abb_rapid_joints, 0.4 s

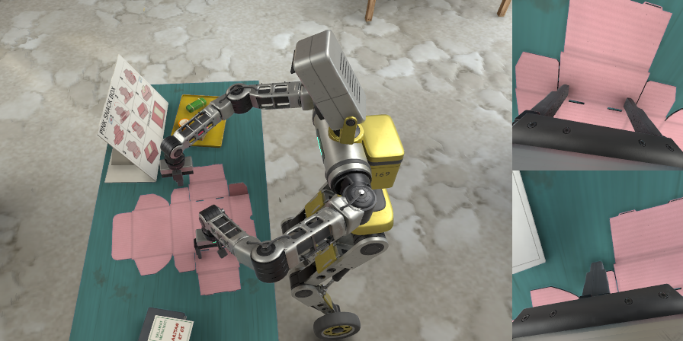R joints 79 17 -92 54 81 -82 124, 572 -150 19, 0 -6 -100, -100 -6 0, 0. L joints 92 34 -114 95 -90 67 -26, 453 151 15, 0 0 -100, 100 6 0, 101. Torso joints 379. Base. Camera 386 942 1422, -5 -62 -78, -100 10 -1
T_ROB_R: MoveAbsJ [79.2,17.4,-91.6,54.0,81.4,-82.2,124.4], vmax, fine, tool0;
T_ROB_R: g_MoveTo 0.0;
T_ROB_L: MoveAbsJ [92.5,33.6,-114.4,95.0,-89.9,67.1,-25.9], vmax, fine, tool0;
T_ROB_L: g_MoveTo 101.1;
Set_torso [378.9];
Set_base [0.0,0.0,0.0];

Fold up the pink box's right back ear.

T_ROB_R: MoveAbsJ [78.6,16.6,-91.6,52.5,81.0,-81.6,123.8], vmax, fine, tool0;
T_ROB_L: MoveAbsJ [91.0,33.2,-115.0,94.2,-91.0,65.5,-25.2], vmax, fine, tool0;
T_ROB_L: g_MoveTo 101.0;
Set_torso [378.0];
